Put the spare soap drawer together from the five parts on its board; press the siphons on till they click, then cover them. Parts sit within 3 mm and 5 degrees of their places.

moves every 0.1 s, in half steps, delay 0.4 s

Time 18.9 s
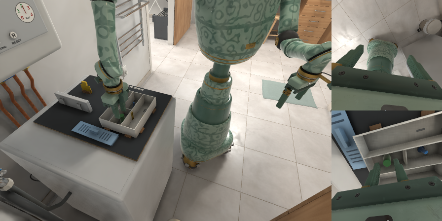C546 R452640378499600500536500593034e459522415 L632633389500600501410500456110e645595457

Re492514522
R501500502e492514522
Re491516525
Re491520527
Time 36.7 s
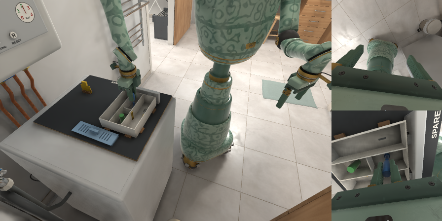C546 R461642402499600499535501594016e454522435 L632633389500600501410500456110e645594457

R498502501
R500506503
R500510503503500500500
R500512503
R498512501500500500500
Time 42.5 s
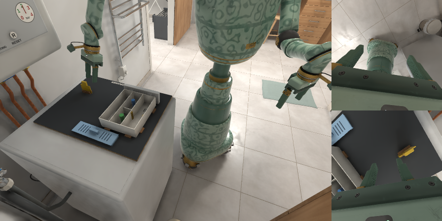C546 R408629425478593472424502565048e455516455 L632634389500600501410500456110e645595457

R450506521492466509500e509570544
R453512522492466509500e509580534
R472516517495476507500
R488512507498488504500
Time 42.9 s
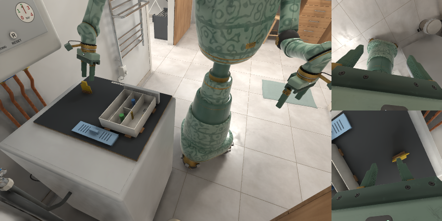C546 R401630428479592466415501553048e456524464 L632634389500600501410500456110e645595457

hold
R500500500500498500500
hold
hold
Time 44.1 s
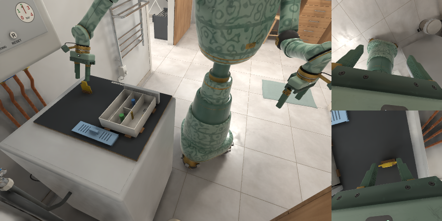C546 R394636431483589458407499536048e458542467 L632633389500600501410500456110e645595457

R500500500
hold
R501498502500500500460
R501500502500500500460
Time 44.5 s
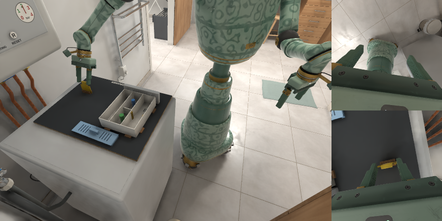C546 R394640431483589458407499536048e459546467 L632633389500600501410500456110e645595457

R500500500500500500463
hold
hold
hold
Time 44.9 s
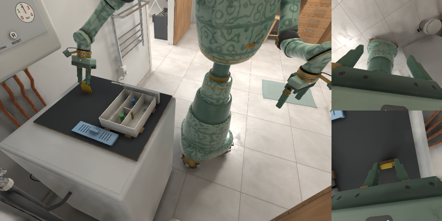C546 R394639431483589458407499536027e459546467 L632633389500600501410500456110e645595457

R500486500
R502468499
R516454495
R533448487e501432530 Le498500501
R561454475500500500500
R587464465
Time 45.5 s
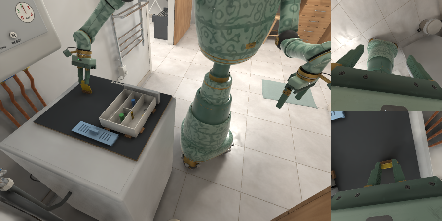C546 R394637431483589458407499536027e459542468 L632633389500600501410500456110e645595457

R600474459502500499500
R602480458
R602484455
R600486449502498499500
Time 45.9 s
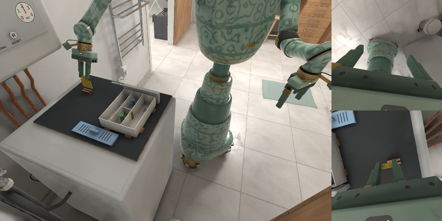C546 R403628427482589459407498536027e459525473 L632633389500600501410500456110e645595457

R598486443
R593486440
R588486434502500499500
R583486427503500498500e500468400
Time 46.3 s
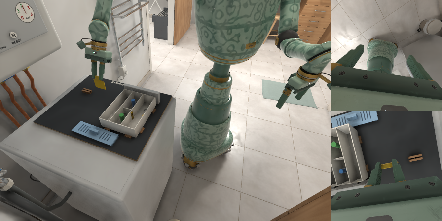C546 R424624418482590460407498537027e458511466 L632633389500600501410500456110e645595457

R579486425e506474398
R578486421
R578488421500498500500
R574494426502498499500
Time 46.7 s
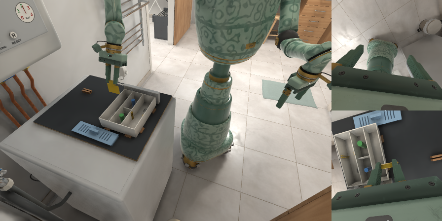C546 R445621402483591462407498536027e458503448 L632633389500600501410500456110e645595457

R565508436
R548520452
R525526473500500500500
R508524491
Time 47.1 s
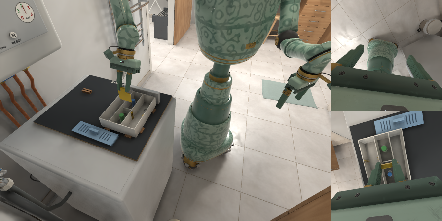C546 R460619388484591462407498536027e460500428 L632633389500600501410500456110e645595457

R502514499
hold
hold
hold
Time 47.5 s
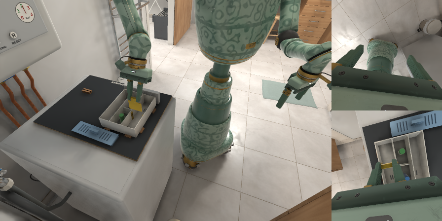C546 R468624379484592463407498536027e460506421 L632633389500600501410500456110e645595457

R500500500
R500504503499498498500
R500508503
R501510502
R501510502
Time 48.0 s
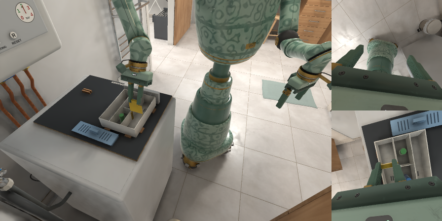C546 R468625379484592463407498536027e460507421 L632633389500600501410500456110e645595457

R500510500
R500510500
R500510500
R500512503
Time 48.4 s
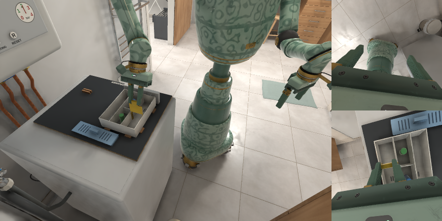C546 R468627379485591462406499535027e459509421 L632633389500600501410500456110e645595457

R499500498500500500500
R497500500
R497500500502500499500
hold
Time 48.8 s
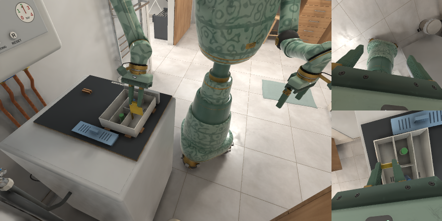C546 R468628379484591462406498535027e459510420 L632633389500600501410500456110e645595457

hold
hold
hold
R501494502500502497500
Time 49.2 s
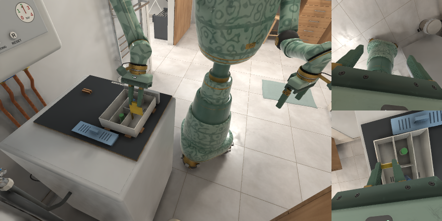C546 R468628379485591462406498535027e459510420 L632633389500600501410500456110e645595457

R501490502
R501486502
R501486502502500499500
R501490502
hold
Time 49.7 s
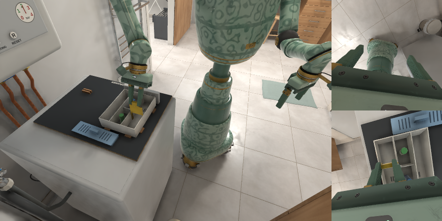C546 R468626379485592463407499536027e459509421 L632633389500600501410500456110e645595457

hold
hold
R500502500
R500504497504498499500
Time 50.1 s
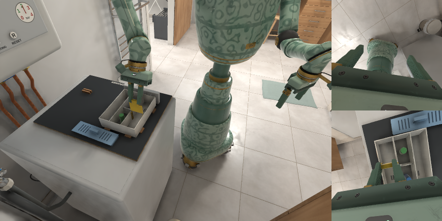C546 R468625379486592463407500536027e460507421 L632633389500600501410500456110e645595457

R499506496506498501500
R500510497
R500510500
R500510500
R500510500
R501512502
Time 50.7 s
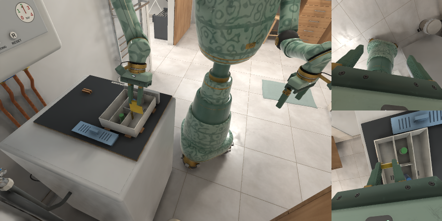C546 R468627379486593466406498535027e460508419 L632633389500600501410500456110e645595457

R500510500
R500506500
R500502500
R500500500500500500500
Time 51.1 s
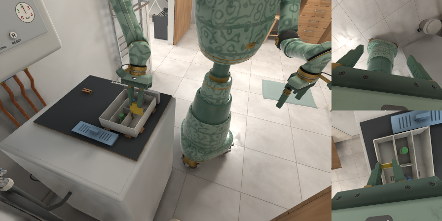C546 R468629379486593465406499535027e460510419 L632633389500600501410500456110e645595457

hold
hold
R500510500
R500520500
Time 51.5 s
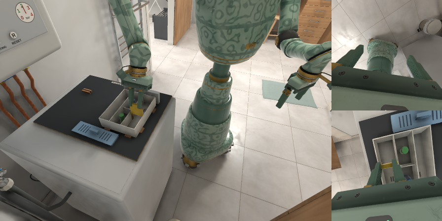C546 R468630379486593466406499535027e460511418 L632633389500600501410500456110e645595457

R500530500
R500534500
R500532500
R500528500
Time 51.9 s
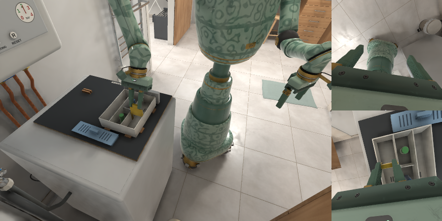C546 R468633379486593466406499535027e460513418 L632633389500600501410500456110e645595457

R500520500
R500512500
R500506500
hold
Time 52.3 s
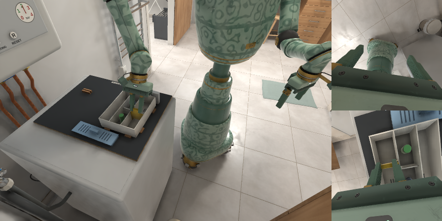C546 R468639379486593465406499535027e460519415 L632633389500600501410500456110e645595457

hold
R499500498500500500500
hold
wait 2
R500500500
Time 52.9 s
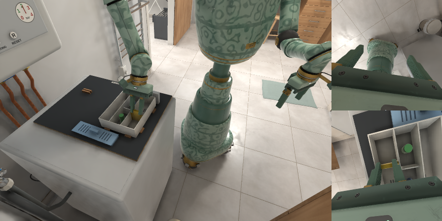C546 R468639379486593465406499535027e460520415 L632633389500600501410500456110e645595457

hold
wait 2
R500500500500500500511
hold
hold
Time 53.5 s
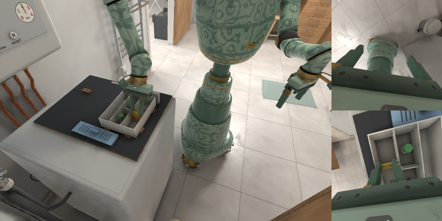C546 R468639379486593465406499535027e460520415 L632633389500600501410500456110e645595457

R501492502
R501480502
R500480500
Re505484491
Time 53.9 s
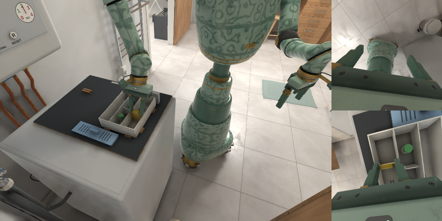C546 R468639379486593465406499535038e460520415 L632633389500600501410500456110e645595457

R500498500e511492479
Re511494479
Re511492479
hold
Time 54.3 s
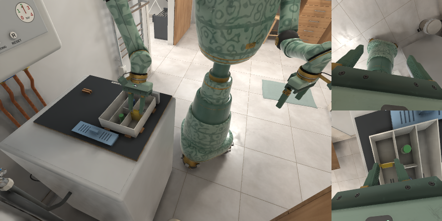C546 R468636379486593465406499535038e460517415 L632633389500600501410500456110e645595457

R501498502501500502500e509492483
R499494498503498500528e512488480
R485480494e513472487
R463468486503502498500
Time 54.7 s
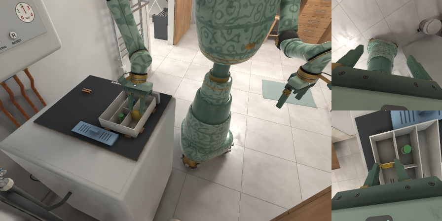C546 R468637379486593465406499535038e462515411 L632633389500600501410500456110e645595457

R435476475508502497500
R412494465509502495500
R401506458509502495500
R398512458509502495500
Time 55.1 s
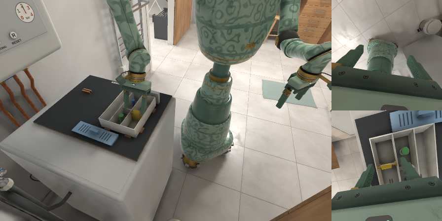C546 R464633377486593467406499535066e464510409 L632633389500600501410500456110e645595457

R401518458510500497500
R407522459509500498500
R422532465508500497500
R435540472506502498500
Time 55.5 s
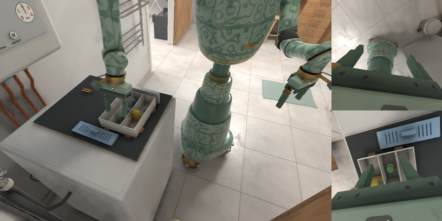C546 R444633369489596474407499536066e465513406 L632633389500600501410500456110e645595457

R457536488504502499500
R478528497503502500500
R494514499
R502504499
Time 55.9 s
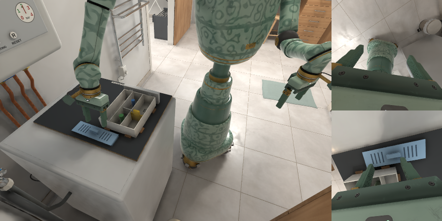C546 R428640362492598480407500536066e464529405 L632633389500600501410500456110e645595457

hold
hold
R500510503
R500522503500502500500
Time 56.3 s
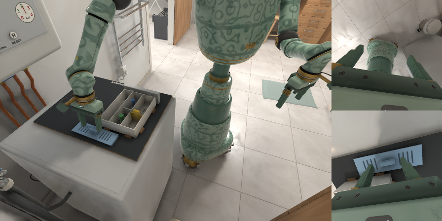C546 R425644362492598482407499537066e463537409 L632633389500600501410500456110e645595457

R501530502
R500530500
R500524500498500501500
R500512500
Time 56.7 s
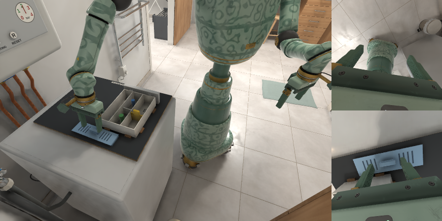C546 R425647362492598482407499538066e462539410 L632633389500600501410500456110e645595457

hold
R501500502
R501500502500500500460
R500500500500500500460
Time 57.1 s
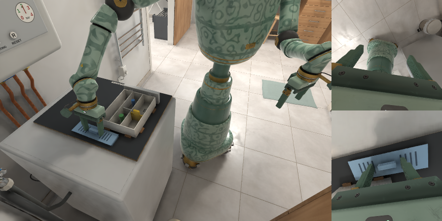C546 R424651362491598481407499538066e463546412 L632633389500600501410500456110e645595457

R500500500500500500460
R500500500500500500490
R500500500500500500490
R500500500500500500490
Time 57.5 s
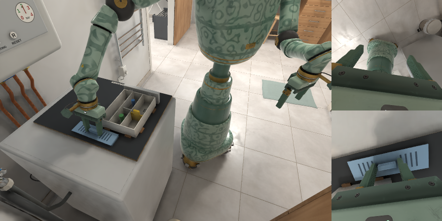C546 R425651362491598481407499538043e463546412 L632633389500600501410500456110e645595457

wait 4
R500482500
R501464502
R504442502
R507430502
R509422505502498499500
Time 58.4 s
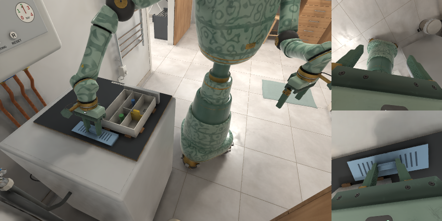C546 R424650362491598481407499538043e463545411 L632633389500600501410500456110e645595457

R517418515
R525422526
R528450532500494500500
R530484532500482500500
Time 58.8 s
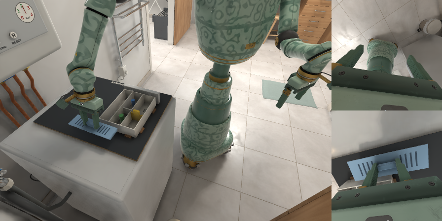C546 R426634363491598481407499537043e465526403 L632633389500600501410500456110e645595457

R532504531502462499500
R535508528502444499500
R540508532500434500500
R542508533500430500500
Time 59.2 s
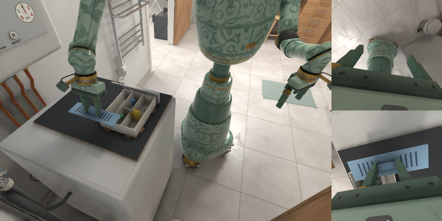C546 R432626369493598480404499528043e468511403 L632633389500600501410500456110e645595457

R536508533500438500500
R531508529500446500500
R526506523500454500500
R526506523500454500500
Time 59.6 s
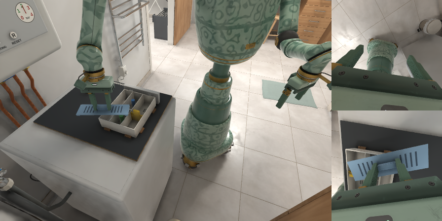C546 R440628375503598480402499480043e464510409 L632633389500600501410500456110e645595457

R532506528500446500500
R537508534502438499500
R538508536500432500500
R538510536500432500500
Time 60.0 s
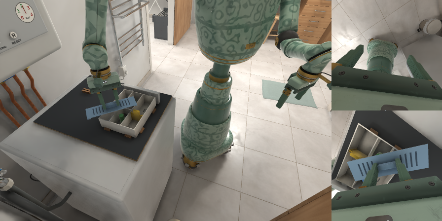C546 R445630380509598482413499451043e462510413 L632633389500600501410500456110e645595457

R532510531500442500500
R523510523500458500500
R513514513502476499500
R504518505502492499500
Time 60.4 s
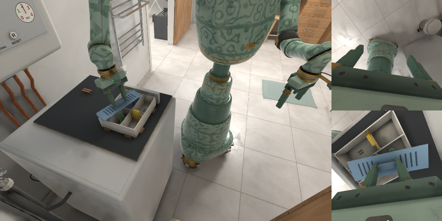C546 R454632387516598489445499416043e461510415 L632633389500600501410500456110e645595457

R501512502500498500500
hold
hold
R500500500
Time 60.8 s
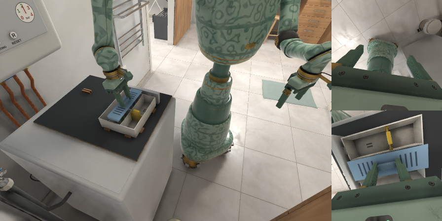C546 R457635390519598493464500407043e461513414 L632633389500600501410500456110e645595457

R500504500
R501508502
R501510502
R503510500
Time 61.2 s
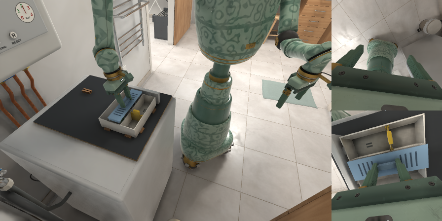C546 R457635390519598493464500407043e461513414 L632633389500600501410500456110e645595457

R500510500
R500510500
R500510500
R500508500
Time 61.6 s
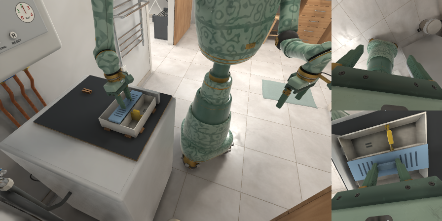C546 R457638390519598493464500407043e461515414 L632633389500600501410500456110e645595457

hold
hold
R500500500
hold
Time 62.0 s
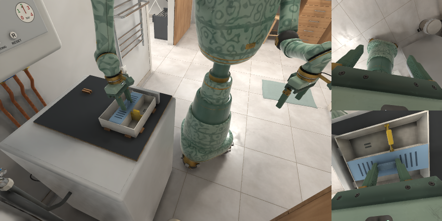C546 R457639390519598493464500407043e461517413 L632633389500600501410500456110e645595457

hold
hold
hold
R500500500500500500513
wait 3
R501494502
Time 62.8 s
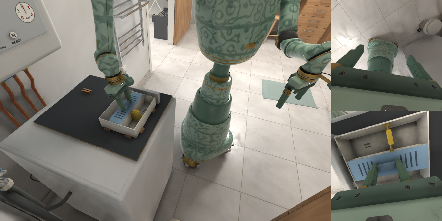C546 R457639390519598493464500407056e461517413 L632633389500600501410500456110e645595457

R501486502
R501468502498500501500
R501442502
R501422502
R501414502
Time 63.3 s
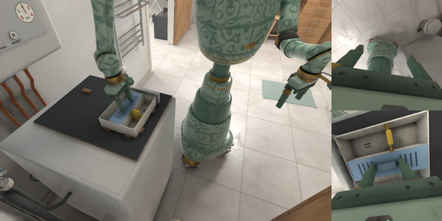C546 R457638390519598493464500407056e461516414 L632633389500600501410500456110e645595457

R501416502
R502426503
R504444502
R501462502
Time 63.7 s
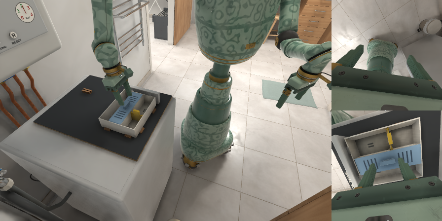C546 R457626390518598492464499407056e463502417 L632633389500600501410500456110e645595457

R501480502
hold
hold
hold
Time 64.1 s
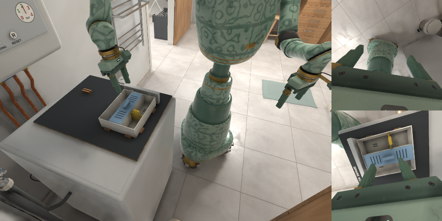C546 R458611390518598492464499407056e467492419 L632633389500600501410500456110e645595457

hold
hold
hold
hold
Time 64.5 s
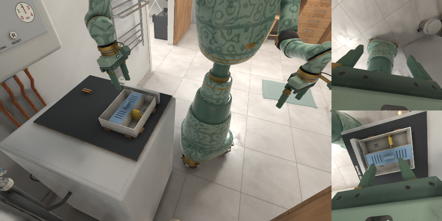C546 R458610390519598492464499407056e467491420 L632633389500600501410500456110e645595457

hold
hold
hold
hold
